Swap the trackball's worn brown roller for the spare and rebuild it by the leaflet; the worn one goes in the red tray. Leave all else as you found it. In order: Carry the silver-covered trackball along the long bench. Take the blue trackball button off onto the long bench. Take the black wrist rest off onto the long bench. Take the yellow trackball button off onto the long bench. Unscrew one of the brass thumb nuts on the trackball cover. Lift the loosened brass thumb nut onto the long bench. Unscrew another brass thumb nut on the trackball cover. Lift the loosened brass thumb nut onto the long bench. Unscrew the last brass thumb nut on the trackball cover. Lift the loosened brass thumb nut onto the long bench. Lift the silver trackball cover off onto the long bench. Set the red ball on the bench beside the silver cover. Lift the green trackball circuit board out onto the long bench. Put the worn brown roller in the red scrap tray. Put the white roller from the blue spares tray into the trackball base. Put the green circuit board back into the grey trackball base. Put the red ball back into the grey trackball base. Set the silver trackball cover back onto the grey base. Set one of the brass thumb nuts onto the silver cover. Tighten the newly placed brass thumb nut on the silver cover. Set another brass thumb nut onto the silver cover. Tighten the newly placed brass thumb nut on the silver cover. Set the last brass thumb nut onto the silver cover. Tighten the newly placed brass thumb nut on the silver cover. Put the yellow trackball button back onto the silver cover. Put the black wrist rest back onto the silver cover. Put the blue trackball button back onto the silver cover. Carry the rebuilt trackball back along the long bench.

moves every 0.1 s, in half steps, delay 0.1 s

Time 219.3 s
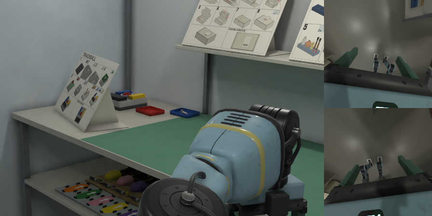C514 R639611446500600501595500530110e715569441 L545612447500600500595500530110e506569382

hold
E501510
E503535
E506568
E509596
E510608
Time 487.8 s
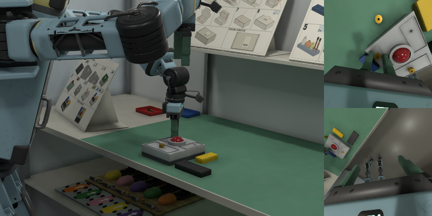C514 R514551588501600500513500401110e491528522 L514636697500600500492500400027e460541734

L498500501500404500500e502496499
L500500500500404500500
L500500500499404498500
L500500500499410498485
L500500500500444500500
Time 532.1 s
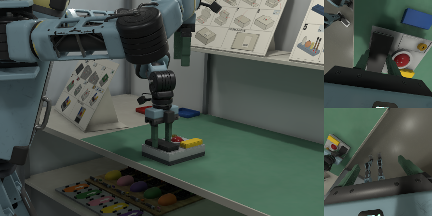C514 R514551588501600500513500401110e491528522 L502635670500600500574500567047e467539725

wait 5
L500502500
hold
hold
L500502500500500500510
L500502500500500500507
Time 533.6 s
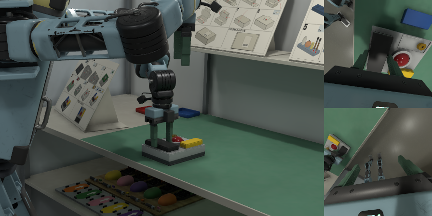C514 R514550588501600500513500401110e491528522 L502634670500600500574500567054e467539725

L499448503
L498460519500500500537
L497486541
L494508567e468496539
L493520589e457500551
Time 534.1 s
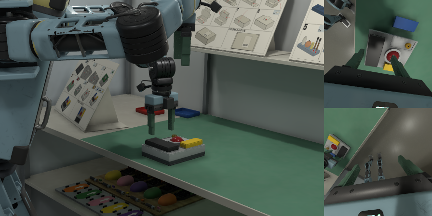C514 R514551588501600500513500401110e491528522 L502625676500600500574500567084e463534731

L493524603e450506554
L490528606501498502500e447510553
L494530591500498500500e456512538
L495544564e474520521
L497546537
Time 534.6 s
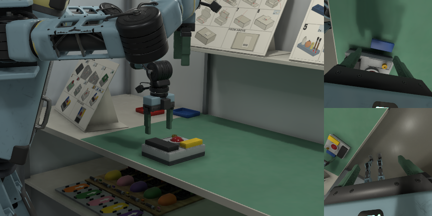C514 R514550589501600500513500401110e491528522 L500632701500600500573500568091e451535743

L498542514
L501526502
L500512500
L500504500
hold
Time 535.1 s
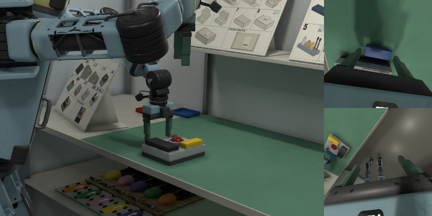C514 R514550588501600500513500401110e491528522 L499640704500600500573500568091e450540744

hold
L502512499
L502524499
L500526500
L500522500
L500514500
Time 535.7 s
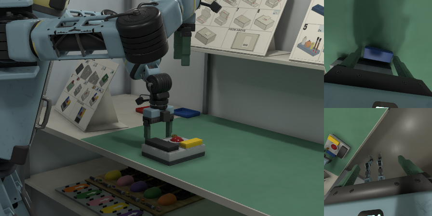C514 R514551588501600500513500401110e491528522 L500644704500600500573500568091e451542743

hold
hold
L500500500500500500481
hold
hold
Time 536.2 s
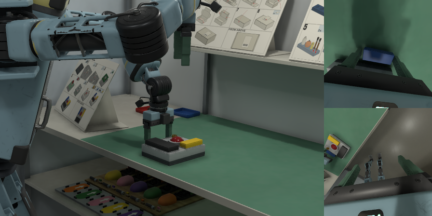C514 R514550588501600500513500401110e491528522 L500646704500600500573500568082e452543742

hold
L500496500
L500480500
L502462499500500500504
L509440491
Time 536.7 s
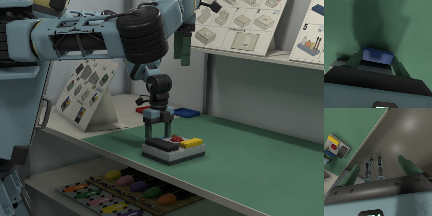C514 R514551588501600500513500401110e491528522 L500643704500600500573500568079e451542743

L518424483e503460501
L532416470e516456488
L539422460e525462477
L538444463
L530474470498502501500
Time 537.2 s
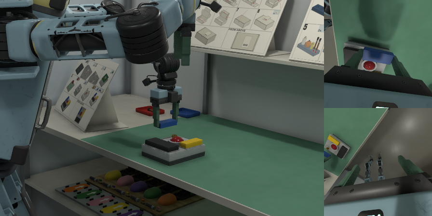C514 R514550588501600500513500401110e491528522 L507623697500600500574500568079e453533741

L518514483
L510544493500500500500
L504548498
L502536499
L500520500
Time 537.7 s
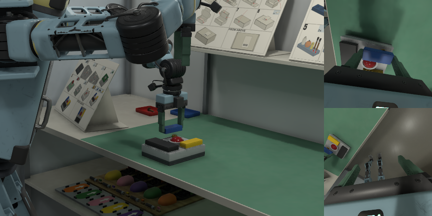C514 R515551588501600500513500401110e491528522 L511629694500600500574500567079e458536736

L500510500
hold
hold
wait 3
L500510500
L500520500
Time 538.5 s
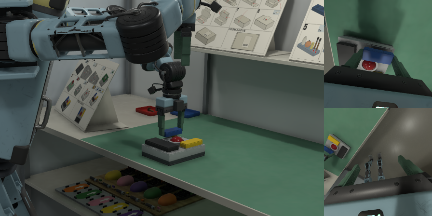C514 R514550588501600500513500401110e491528522 L511631694500600500574500567079e459538736

L500522500
L501516502
L501516502
L500516500
hold
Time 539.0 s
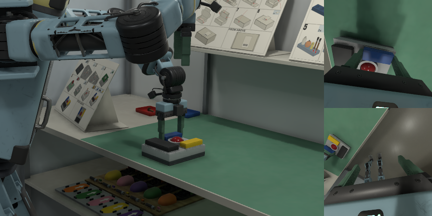C514 R514550588501600500513500401110e491528522 L511636694500600500574500567079e459540735

hold
L499508498
L499502498
L499500498
hold
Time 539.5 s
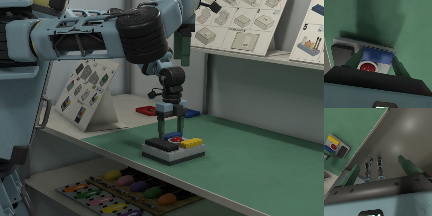C514 R514551588501600500513500401110e491528522 L511636694500600500574500567079e459540735

hold
hold
L499500498500500500510
L499500498500500500509
hold
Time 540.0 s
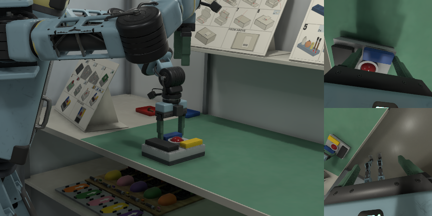C514 R514550588501600500513500401110e491528522 L511636694500600500574500567088e459540735

hold
L501498502
L501482502
L502462499
L502444495e496466506
L505438487500498500480e500462500
